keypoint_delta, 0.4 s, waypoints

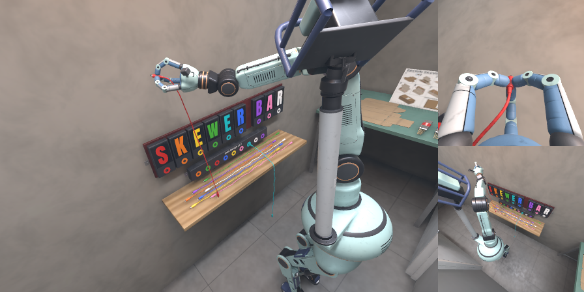R -237 173 712, -98 -19 1, 11 -49 87, 6, tips 0 -12 131, 8 5 132, -10 6 132. Base. Camera 1661, -6 56 83, 99 10 0

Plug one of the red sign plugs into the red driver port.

R497486498501497496502495506t500519485i476487474m525485473 B500500500
